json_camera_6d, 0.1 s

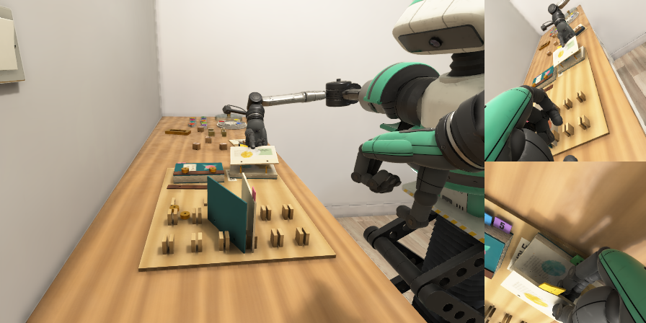R 34 -41 917, 2 41 -91, 0 91 41, 0, tips 15 40 124, 23 54 126, 7 54 125, -10 43 56, -22 42 51. L 189 58 383, -11 83 54, 30 55 -78, 23, tips 17 -20 106, 17 -73 107, 6 -43 74, -10 -40 66, -21 -39 59. Base. Camera 330, 3 -95 -32
{"right": {"position": [0.034, -0.041, 0.917], "rotation": [-1.000, 0.007, -0.024, -0.004, 0.914, 0.406], "gripper": 0.000, "thumb": [0.015, 0.040, 0.124], "index": [0.023, 0.054, 0.126], "middle": [0.007, 0.054, 0.125], "ring": [-0.010, 0.043, 0.056], "little": [-0.022, 0.042, 0.051]}, "left": {"position": [0.189, 0.058, 0.383], "rotation": [0.947, -0.075, 0.311, 0.299, 0.550, -0.779], "gripper": 0.023, "thumb": [0.017, -0.020, 0.106], "index": [0.017, -0.073, 0.107], "middle": [0.006, -0.043, 0.074], "ring": [-0.010, -0.040, 0.066], "little": [-0.021, -0.039, 0.059]}, "base": [0.000, 0.000, 0.000]}

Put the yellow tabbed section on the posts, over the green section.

{"right": {"position": [0.034, -0.037, 0.917], "rotation": [-0.999, -0.021, -0.029, -0.031, 0.922, 0.386], "gripper": 0.000, "thumb": [0.016, 0.056, 0.118], "index": [0.022, 0.046, 0.122], "middle": [0.005, 0.046, 0.121], "ring": [-0.010, 0.043, 0.056], "little": [-0.021, 0.041, 0.052]}, "left": {"position": [0.189, 0.058, 0.383], "rotation": [0.947, -0.075, 0.311, 0.299, 0.550, -0.780], "gripper": 0.024, "thumb": [0.016, -0.020, 0.106], "index": [0.017, -0.073, 0.107], "middle": [0.006, -0.043, 0.074], "ring": [-0.010, -0.040, 0.066], "little": [-0.021, -0.039, 0.060]}, "base": [0.000, 0.000, 0.000]}
